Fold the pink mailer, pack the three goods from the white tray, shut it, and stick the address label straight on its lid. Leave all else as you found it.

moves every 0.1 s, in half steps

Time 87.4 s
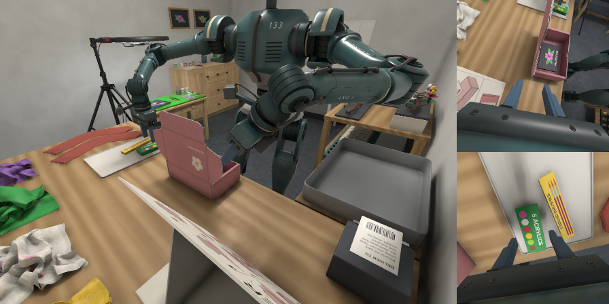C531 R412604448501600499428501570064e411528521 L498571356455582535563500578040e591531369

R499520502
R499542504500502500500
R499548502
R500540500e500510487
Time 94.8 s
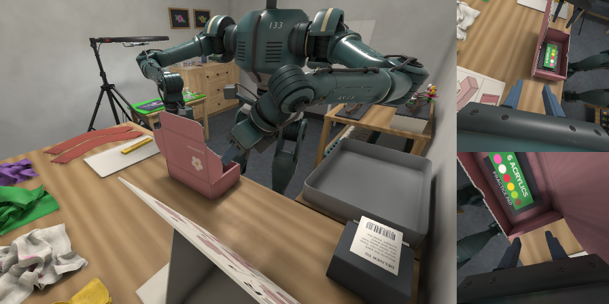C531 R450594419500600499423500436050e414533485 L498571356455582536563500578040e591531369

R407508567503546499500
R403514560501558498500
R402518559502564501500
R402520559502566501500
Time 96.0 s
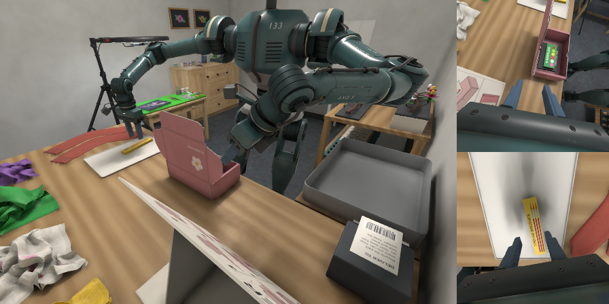C531 R395603452501600500413501549047e411527522 L498571356455582535563501578040e591531369

hold
hold
R500500500499500502500
hold
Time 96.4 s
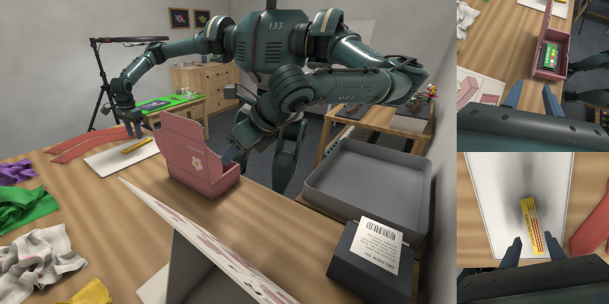C531 R394604453501600500413501550047e411527523 L498571356455582535563500578040e591531369

R500500500
R500504500
R498520499
R496540501
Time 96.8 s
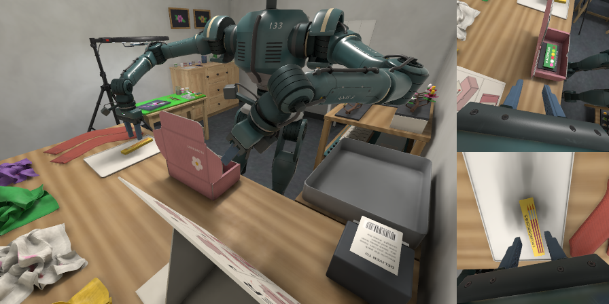C531 R394605453500600500413500550047e411527522 L498571357455582535563500578040e591531369

R497546501
R500540500
R500528500
R500518500
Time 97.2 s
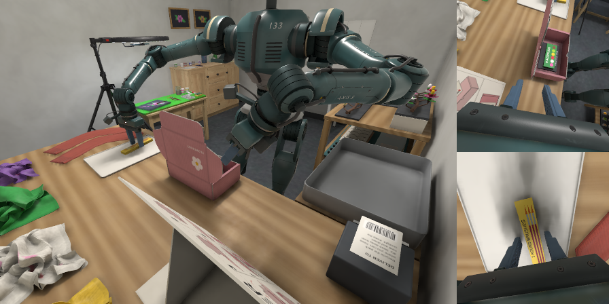C531 R394614453500600500413500550047e411530520 L498571356455582535563500578040e591531369

R500508500
hold
R500500500500500500497
hold
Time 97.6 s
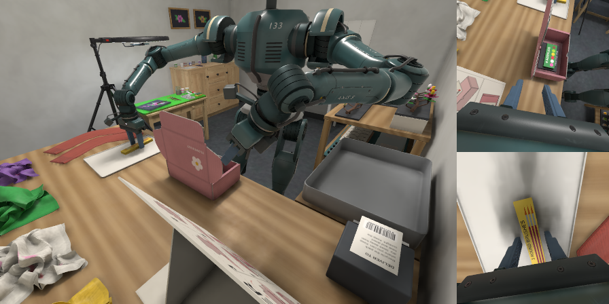C531 R394615453500600500413500550045e411531520 L498571356455582535563500578040e591531369

R500500500501500498497
R500498500500500500497
R500498500500500500497
R500500500500500500497
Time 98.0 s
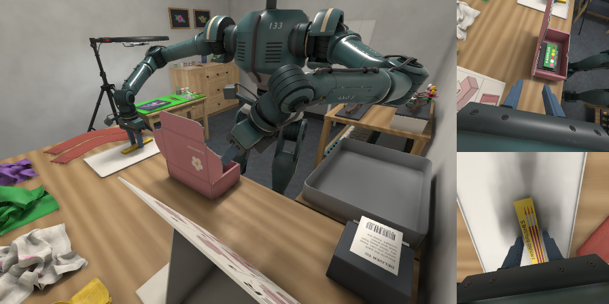C531 R394615453501600500413501550039e411531520 L498571356455582535563500578040e591531369

R500500500500500500497
R500500500500500500497
R500500500500500500497
R500500500500500500497
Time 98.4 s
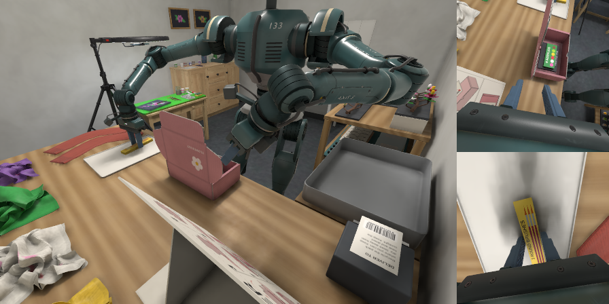C531 R394615453501600500413501550033e411531520 L498571356455582535563500578040e591531369

R500500500500500500497
R500500500500500500497
R500500500500500500497
hold
R500500500500500500497
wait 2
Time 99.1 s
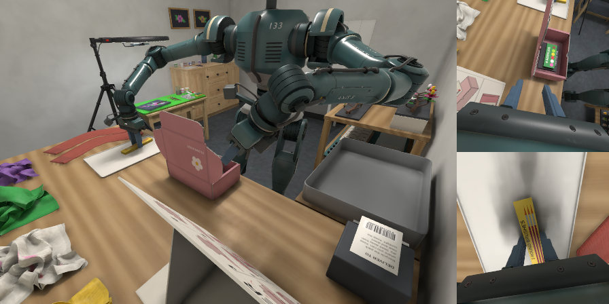C531 R394615453501600500413501550029e411531520 L498571356455582535563500578040e591531369

R500474500
R505450497500496500500
R526440485500478500500
R548444475500460500500e496480499
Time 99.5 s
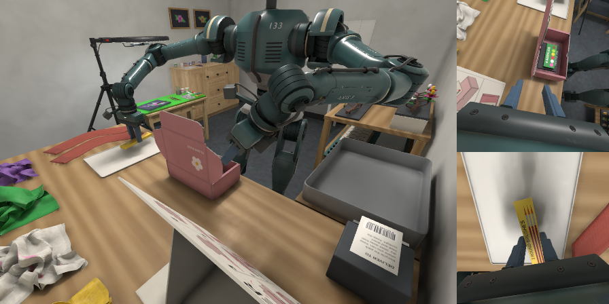C531 R396606452501600500410501543029e411528522 L498571357455582535563500578040e591531369

R568458465500442500500
R582472459500432500500
R587478456501428498500
R585478456501426498500
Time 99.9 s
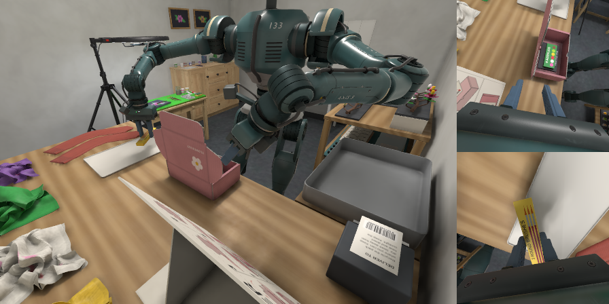C531 R413599444501600500400501496029e410527517 L498571356455582535563500578040e591531369

R585478456500426500500
R586478454500430500500e497504444
R588484446500442500500e500506429
R589492436500454500500e506514414
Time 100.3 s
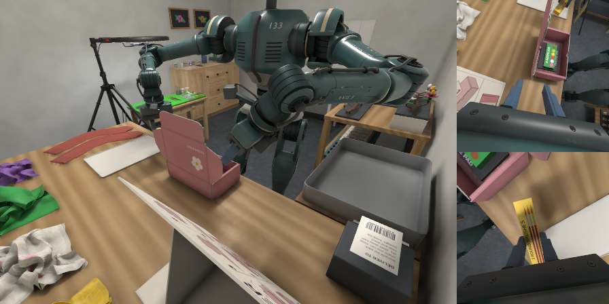C531 R432594433500600500415500447029e410529504 L498571357455582535563500578040e591531369

R592500428501464498500e514518402
R594502423501472498500
R593502418498476499500
R593504418498478499500
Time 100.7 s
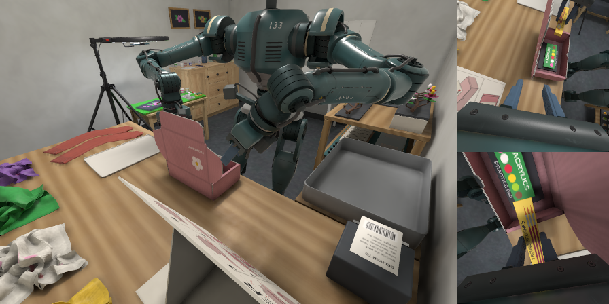C531 R453594417501600500431501428029e415533481 L498571356455582535563500578040e591531369

R592506420500484500500
R587508423500490500500
R568508438498494499500
R547508458e536502453
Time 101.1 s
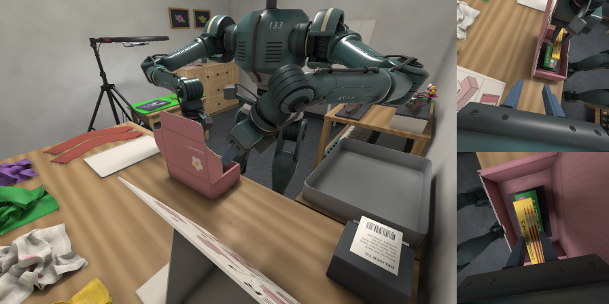C531 R472596401501600501438501422029e427537461 L498571356455582535563500578040e591531369

R524506478
R510502488
hold
hold
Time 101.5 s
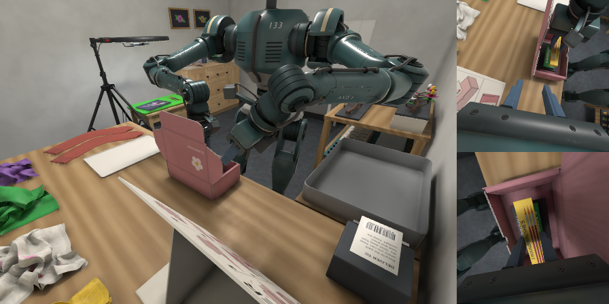C531 R475597397501600500438501422029e430536457 L498571356455582535563500578040e591531369

hold
hold
R499526502
R499552504
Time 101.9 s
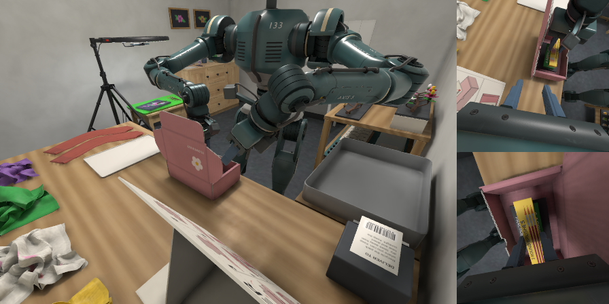C531 R475601398501600500438501422029e430538458 L498571357455582535563501578040e591531369

R497554503501500503500
R497540501
R500526500500500500500
R502516501500500500512
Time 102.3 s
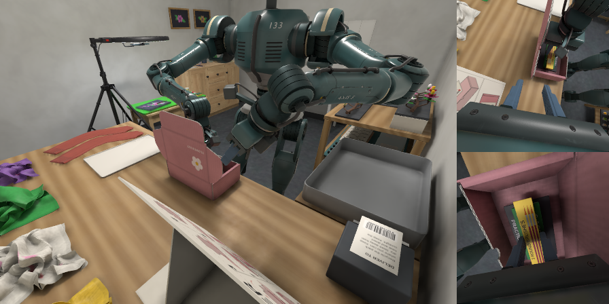C531 R475609398500600500438501422031e432542458 L498571356455582535563500578040e591531369

R500506500
hold
hold
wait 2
R500474500
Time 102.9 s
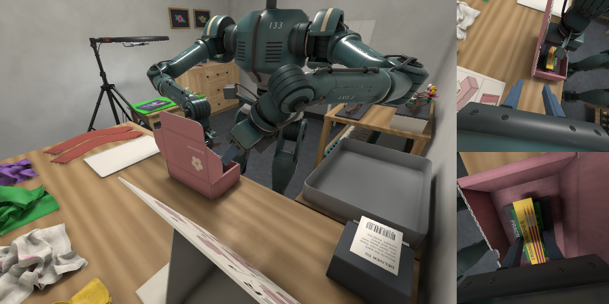C531 R475609398500600500438500422041e432542458 L498571356455582535563500578040e591531369

R497448501499500497500
R481430513494500492500
R461424532490500486500
R439430546485500481500e430472595
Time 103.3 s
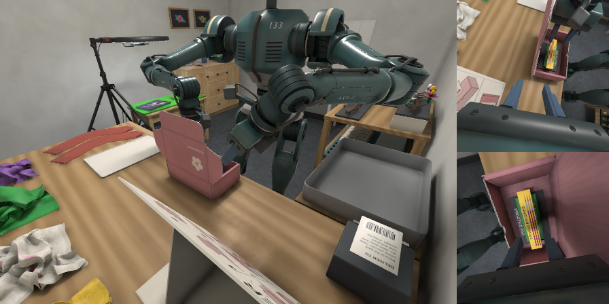C531 R469593402508600494438500422041e424537465 L498571356455582536563500578040e591531369

R427442557481500475500e430474623 L499500502
R422448561479500474500 L499500502
R422450561479500474500 L499498502
R420450561481500473500
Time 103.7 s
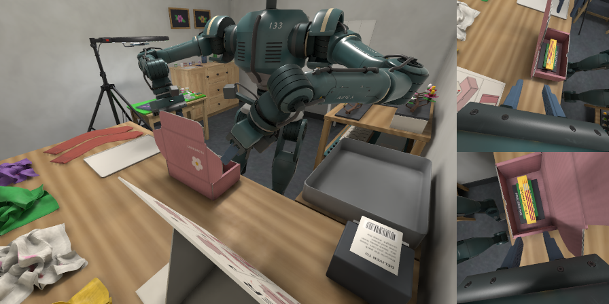C531 R451581416527594479438500422041e411532494 L498571357455582536563501578040e591531369

R419450550481500473500
R419456512482500478500
R420466475483500480500 L499502502
R437478459488500484500 L500502500
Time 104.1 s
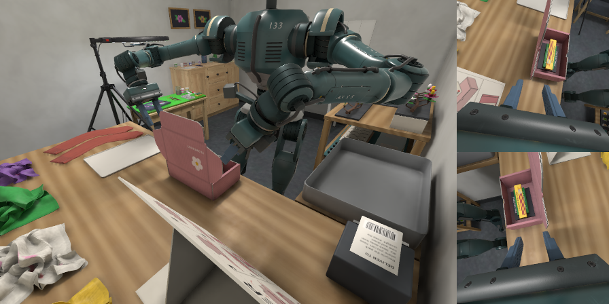C531 R434572416542584467438500422041e410529510 L498571357455582535563501578040e591531369

R457486463493500489500
R476492476495500496500
R489498488 L500498500500502500500
hold
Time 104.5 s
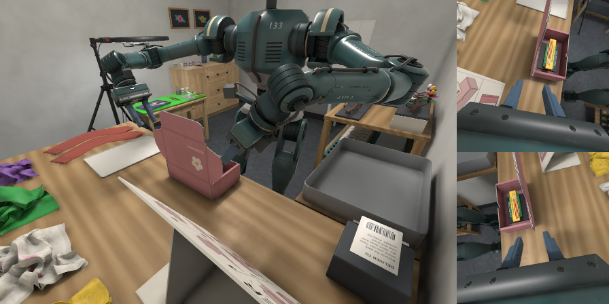C531 R429571412545582464438500422041e410530506 L498571357456582536563500578040e591531369

R500500500500500500500
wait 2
R511520491 L489520509
R523540480501500498491e503510484 L478542516501500498492
R529550476 L472552521
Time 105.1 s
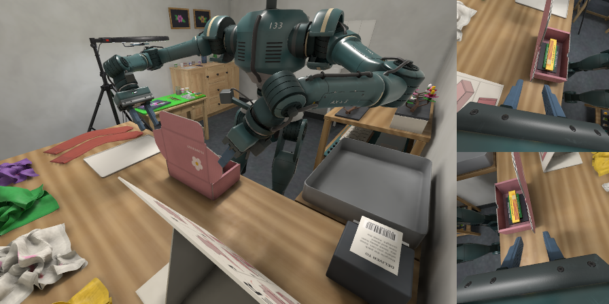C531 R432575410546582465438501422039e410531504 L495575359456582536564500577037e589533369

R526548477500500500479 L472550521500500500481
R522540484 L480538517
R514526490500500500477 L486526510498500499477
R508512494 L492512506
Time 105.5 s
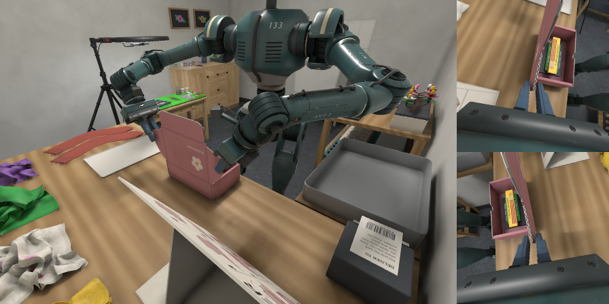C531 R437583406546582465438501422009e411535500 L490584362457583536564500577009e585537370

R503504499 L497504501500500500500
hold
R501500503500504500500 L501500503500496500500
R506502506500526500500 L506500508500474500500
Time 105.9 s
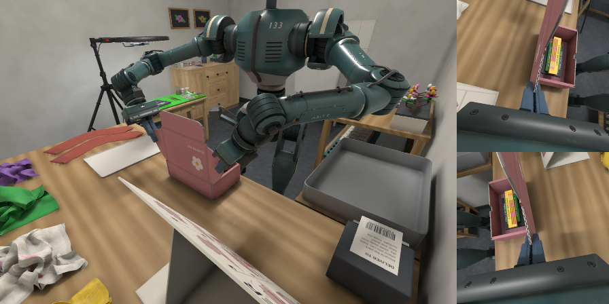C531 R437584405545582464437501422002e411535500 L490584363456583535563500578002e585537371

R513502512500548500500 L509500518500452500500
R519502514499562502500 L509502524500438500500e560490504
R521502513502568501500 L507502525502432501500
R524504510503568499500e504516520 L504502528503432499500e531510510
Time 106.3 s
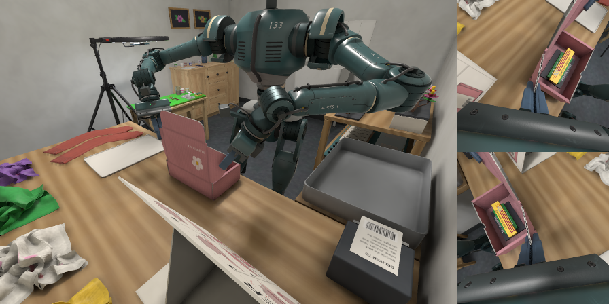C531 R441584408525581448410500456002e411533510 L492584367445582512523502597002e598536372

R528504505503570499500e515548500 L499502529503430499500e510542516
R529504503503574499500e525574481 L493502529503428499500e486568523
R530504499503578499500e535588456 L488504530502424501500e461586532
R533506494497584501500e544590428 L484506531499416504500e437586534
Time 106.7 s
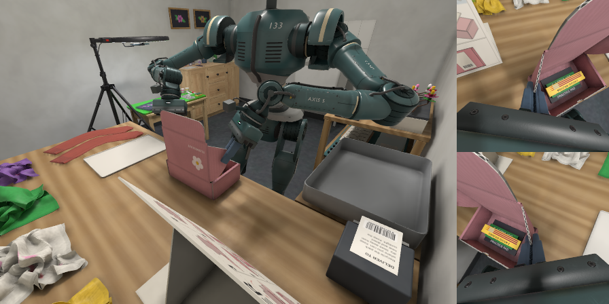C531 R446584410493581442401500512002e416547508 L492584373446582480467502594002e596549377

R533510494491586503500 L484508531495414509500
R533514496481576507500 L487514527489424515500
R529520501473558512500 L492518525482442524500
R523524507467534519500 L501524523474468529500
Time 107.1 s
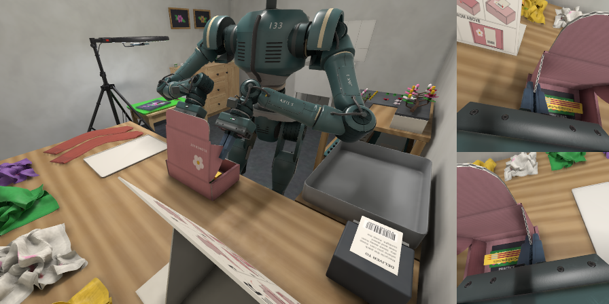C531 R453586409455571445423501564002e428564493 L489586379457571444421501561002e583564385

R517528514465514525500e525530520 L509528519469488532500
R514530515464504526500e516522530 L510530516466496529500e537526529
R511528512471500524500e514518528 L508528513471500524500e528520524
R508520509480500517500e511512518 L505520510481500515500e518514516
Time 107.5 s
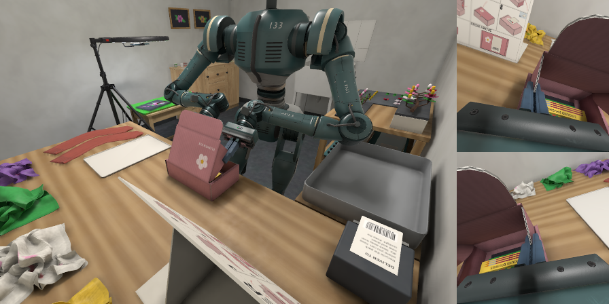C531 R456590412441547434427505568002e432570499 L491590383448546428418497557002e589570392

R505512504491500508524 L503512505489500507500
R502506501497498503500 L499506502
R500504500
hold
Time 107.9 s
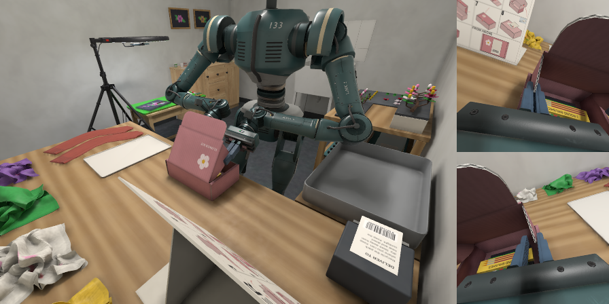C531 R456593413439537430426506567023e433570500 L492592384446537425418496557002e590571393

hold
hold
R506506506
R522520524
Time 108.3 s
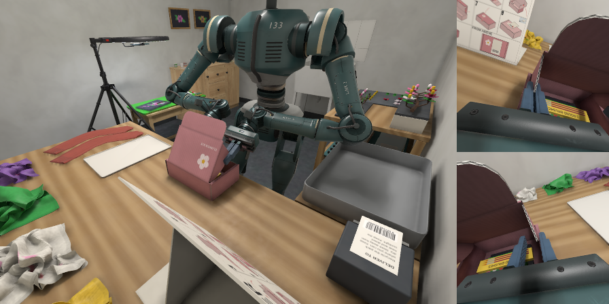C531 R457593413439538430426505567026e433571500 L492592384446537425418496557002e590571393

R521528540
R486518544502498501500
R449498541508488502514e449450555
R431478533520472502500e421406565
